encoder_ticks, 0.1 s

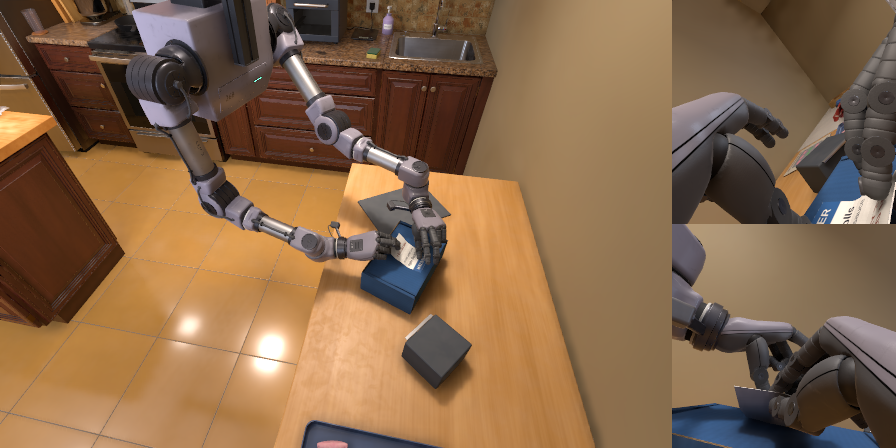R joints 3 -4 84 117 -24 -96, 588 -59 114, 73 54 -41, 56 -13 82, 0, tips 15 41 124, 21 52 126, 5 53 125, -12 43 56, -28 40 51. L joints 40 -12 46 72 -49 -86, 681 -76 129, 38 -59 -72, -39 60 -70, 89, tips 16 4 124, 25 -100 125, 5 -100 125, -11 -40 66, -27 -38 59. Torso joints 620. Base. Camera 739 -720 858, -32 63 -71, 89 46 0
2083,2006,3007,3380,1773,958,0,15,41,124,21,52,126,5,53,125,-12,43,56,-28,40,51,2503,1908,2575,2863,1490,1065,89,16,4,124,25,-100,125,5,-100,125,-11,-40,66,-27,-38,59,620,0,0,2048

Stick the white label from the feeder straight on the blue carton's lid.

2081,2005,3010,3376,1774,962,0,15,40,123,21,55,127,5,57,125,-12,42,56,-28,41,51,2501,1911,2564,2886,1491,1042,95,14,10,123,25,-100,125,5,-100,125,-11,-40,65,-27,-38,59,619,0,0,2048
